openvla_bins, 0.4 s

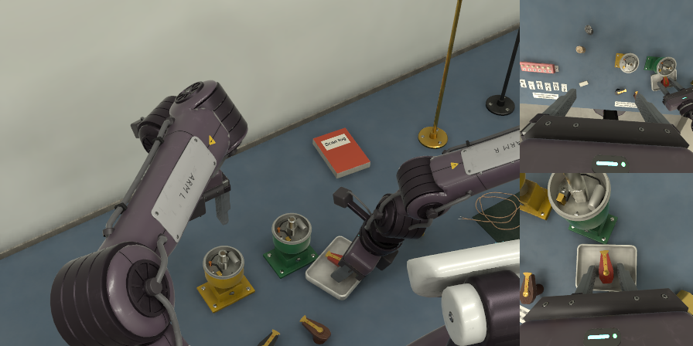R 149 162 1449, -33 45 83, 52 -64 56, 39. L -107 85 1193, 2 67 74, 86 -39 34, 110. Camera 1208, -2 -67 -74

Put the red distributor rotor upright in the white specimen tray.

129 126 125 128 128 128 106 128 128 128 128 128 128 255
